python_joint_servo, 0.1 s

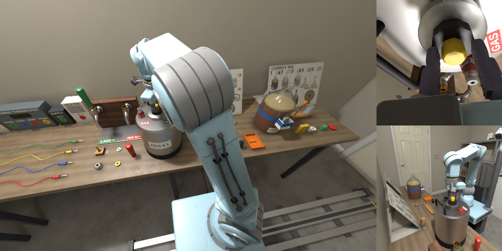R joints -54 22 -39 88 -12 88 100, 498 215 280, 1 -1 -100, -93 38 -1, 33. Torso joints 396. Camera 18 170 633, 67 -13 -73, -19 -98 0
arm.servo_j([-0.942, 0.385, -0.677, 1.542, -0.213, 1.542, 1.744])
arm.gripper.move(0.033)
torso.move(0.396)

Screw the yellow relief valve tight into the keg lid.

arm.servo_j([-0.861, 0.377, -0.550, 1.521, -0.255, 1.547, 1.320])
